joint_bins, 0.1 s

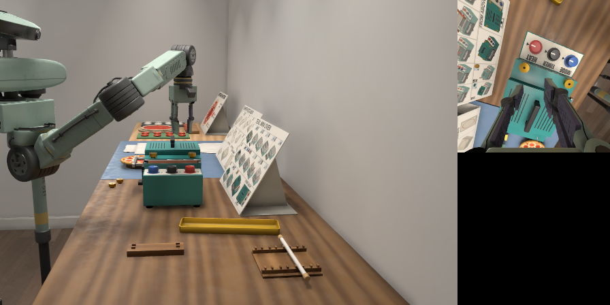R joints 4 121 -72 87 -58 107 134, 544 350 251, -1 0 -100, -67 -75 1, 38. Torso joints 618. Base. Camera 1209 -1003 473, -34 92 -20, 94 35 2

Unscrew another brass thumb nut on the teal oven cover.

128 128 124 125 127 126 135 82 128 128 128 128
